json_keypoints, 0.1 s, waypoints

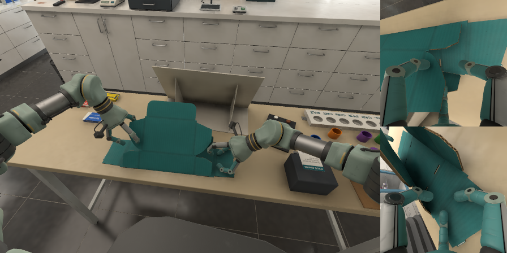R 523 23 18, -10 73 -68, 10 -67 -73, 44, tips 0 -30 132, 26 15 133, -26 15 133. L 508 346 70, 2 -41 -91, -50 79 -36, 65, tips 0 41 143, 34 -19 143, -36 -21 143. Base. Camera 102 21 611, 68 16 -71, 23 -97 0
{"right": {"points": [534.8, -63.9, 99.8, 519.9, 44.8, 41.5, 526.5, 1.7, -5.3], "thumb": [0.0, -30.5, 132.3], "index": [26.0, 14.9, 132.6], "middle": [-25.7, 14.8, 132.6]}, "left": {"points": [505.0, 395.4, 179.3, 486.4, 379.8, 54.3, 529.1, 313.0, 85.3], "thumb": [0.0, 41.2, 143.0], "index": [34.4, -18.9, 143.1], "middle": [-35.7, -20.7, 143.2]}, "base": [0.0, 0.0, 0.000]}

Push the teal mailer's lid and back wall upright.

{"right": {"points": [530.9, -67.0, 86.8, 515.4, 45.1, 33.0, 523.7, -2.6, -20.4], "thumb": [0.0, -30.4, 132.3], "index": [25.1, 17.0, 133.0], "middle": [-27.7, 31.8, 134.2]}, "left": {"points": [504.9, 396.8, 181.6, 490.5, 377.2, 56.7, 523.9, 308.2, 92.4], "thumb": [0.0, 40.6, 142.9], "index": [33.4, -18.8, 142.6], "middle": [-35.9, -20.9, 143.3]}, "base": [-0.1, -0.3, 0.001]}
